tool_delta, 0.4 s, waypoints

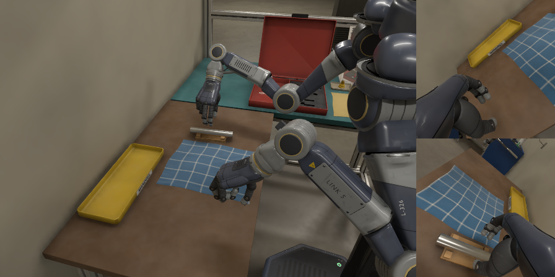R 15 570 958, 1 100 0, -36 0 -93, 48, tips 15 15 125, 24 78 126, 6 78 125, -10 40 66, -21 39 60. L 63 524 501, 0 100 -1, 96 0 -29, 35, tips 15 -22 124, 24 -72 125, 7 -72 125, -10 -40 66, -21 -39 60. Base. Camera 1508, 0 57 82, 100 0 0

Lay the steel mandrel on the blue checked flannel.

R500500517500500482501t500500500i500500500m500500500r500500501l500500500 L502502513500501499499t500500500i500500501m500500500r500500500l500500501 B500500500
